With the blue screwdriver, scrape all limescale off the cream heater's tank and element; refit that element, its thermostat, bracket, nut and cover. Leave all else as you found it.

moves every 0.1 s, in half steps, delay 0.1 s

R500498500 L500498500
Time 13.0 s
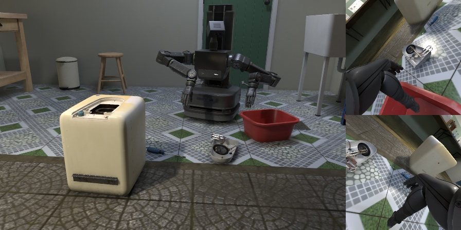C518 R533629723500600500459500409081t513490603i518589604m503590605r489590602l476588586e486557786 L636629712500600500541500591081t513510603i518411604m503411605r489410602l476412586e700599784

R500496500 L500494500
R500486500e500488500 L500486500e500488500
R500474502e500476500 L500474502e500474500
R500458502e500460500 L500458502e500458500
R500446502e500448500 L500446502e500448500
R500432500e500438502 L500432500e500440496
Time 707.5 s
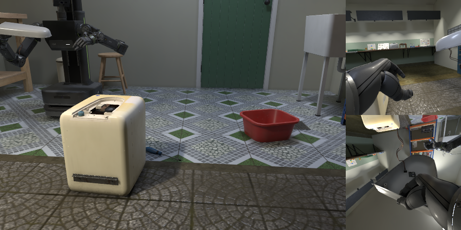C518 R239503696507434425599510501000t513532604i517539603m503541605r490542600l478540592e202564793 L344533712434563459489546588022t512484604i513437606m505464562r492466556l482467550e401542814

hold
hold
hold
hold
hold
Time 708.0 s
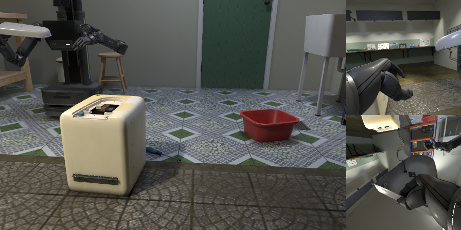C518 R240503696507434425599510501000t513532604i517539603m503541605r490542600l478540592e201564793 L344533712434563459489546588022t512484604i513437606m505464562r492466556l482467550e401542814

hold
hold
hold
hold
hold
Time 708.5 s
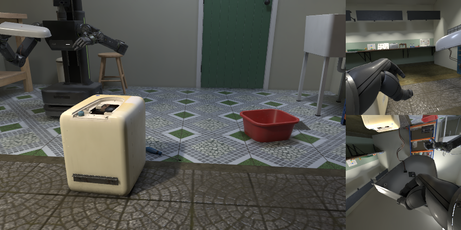C518 R240503696507434425599510501000t513532604i517539603m503541605r490542600l478540592e201564793 L344533712434563459489546588022t512484604i513437606m505464562r492466556l482467550e401542814

hold
B501499501
B504495504
B509490508
B513485511
B517480515
B522475519
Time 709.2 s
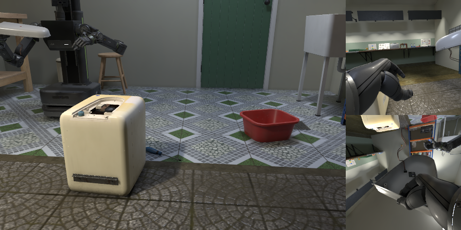C518 R239503692509434426599510503000t513532604i517539603m503541605r490542600l478540592e198564788 L343533710435563458488546588022t512484604i513437606m505464562r492466556l482467550e398542813

B526471523
B530467526
B533463529
B536459532
B539456534
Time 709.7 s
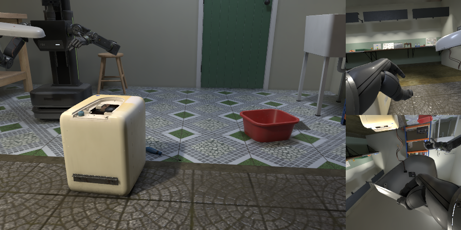C518 R236502676515434427599510511000t513532604i517539603m503541605r490542600l478540592e187564768 L339533703439563452480546587022t512484604i513437606m505464562r492466556l482467550e384542811

B543453536
B545451539
B547449541
B549447542
B550445543
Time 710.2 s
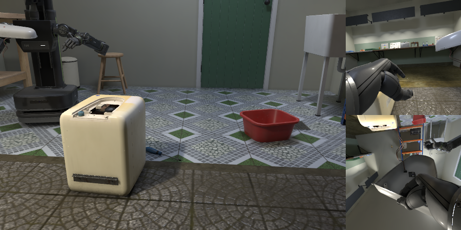C518 R234503650525434429596510525000t513532604i517538603m503541605r490542600l478540592e174564735 L332533691446563445468546583022t512484604i513437606m505464562r492466556l482467550e362542804

B551444543
B551444544
B551445544
B551445544
B550446543
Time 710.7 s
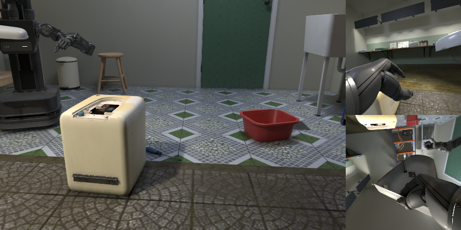C518 R237503620536434434591510540000t513532604i517539603m503541605r490542600l478540592e163564694 L327533675456563437456546577022t512484604i513437606m505464562r492466556l482467550e339542792

B548447542
B546449540
B545451538
B542454536
B539457534
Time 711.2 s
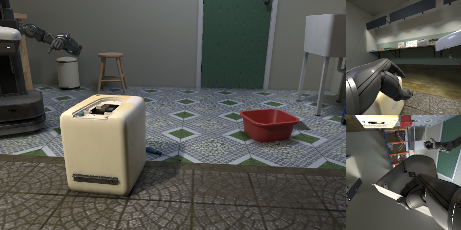C518 R243502592545434441584510553000t513532604i517539603m503541605r490542600l478540592e160564654 L324533661466563431444546569022t512484604i513437606m505464562r492466556l482467550e318542777

B536460532
Rt507538475i498480486r500498499 B533463529
B529467525
B525471522
B521476519
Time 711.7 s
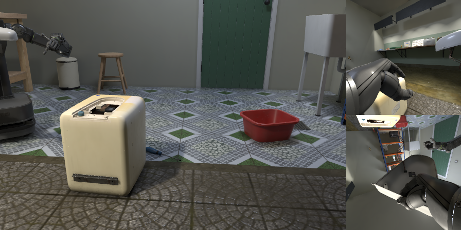C518 R252503570552434446577510563000t513532604i517538603m503541605r490541600l478540592e161564620 L324533648474563427437546562022t512484604i513437606m505464562r492466556l482467550e303542763

B517481515
B513486511
B508490507
B504495504
B503497503
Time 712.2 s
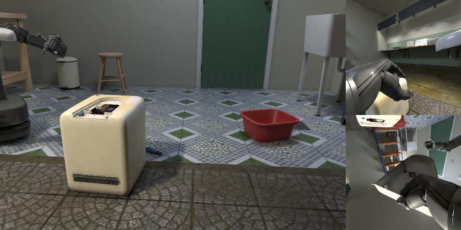C518 R256503563555434449574510566000t513532604i517538603m503541605r490541600l478540592e163564611 L324533644477563426434546559022t512484604i513437606m505464562r492466556l482467550e299542758

B507496508
B514492515
B522488522
B529484528
B535481535
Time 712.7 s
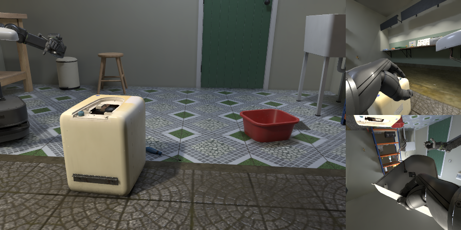C518 R262502560557434451572510569000t513532604i517538603m503541605r490541600l478539592e168564604 L327533644480563425431546557022t512484604i513437606m505464562r492466556l482467550e298542756

B540478541
B545475546
B550472550
B554471555
B558469559
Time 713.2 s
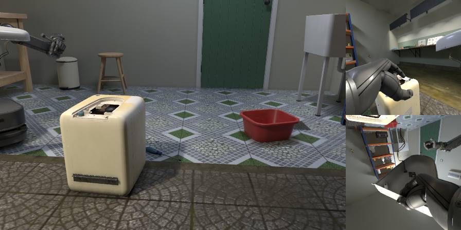C518 R288502549563434460560510579000t513532604i517538603m503541605r490541600l478539592e188564578 L340533641492563423424546545022t512484604i513437606m505464562r492466556l482467550e293542748

B561468562
B564467564
B565466565
B566465566
B565466566
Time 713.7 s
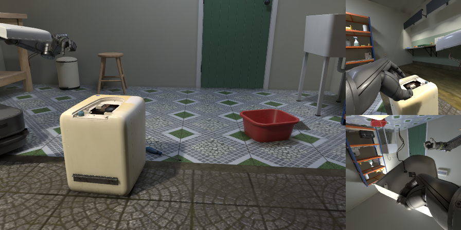C518 R329503540571434476541510591000t513532604i517538603m503541605r490541600l478539592e225564546 L358533642510563423415546527022t512484604i513437606m505464562r492466556l482467550e289542736

B565466565
B563467563
B561468561
B558469559
B555471555
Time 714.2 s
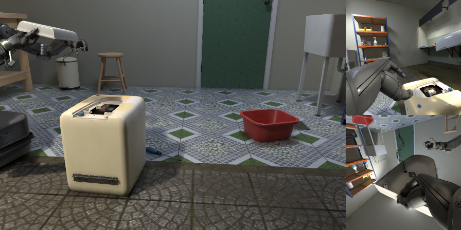C518 R372503542575434493518510598000t513532604i517538603m503541605r490541600l478539592e270564523 L377533648527563428411546507022t512484604i513437606m505464562r492466556l482467550e287542723

B550473551
B545475546
B539478541
B534481534
B528485528
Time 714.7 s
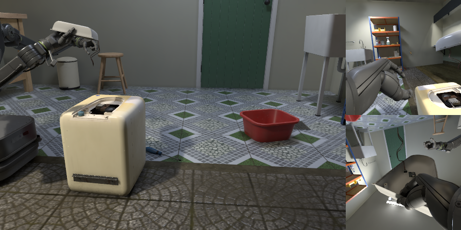C518 R404503549575434506500510600000t513532604i517538603m503541605r490541600l478539592e307564512 L390533655540563434412546490022t512484604i513437606m505464562r492466556l482467550e288542712

B521488522
Rl497501500 B514492515
B508495508
hold
hold
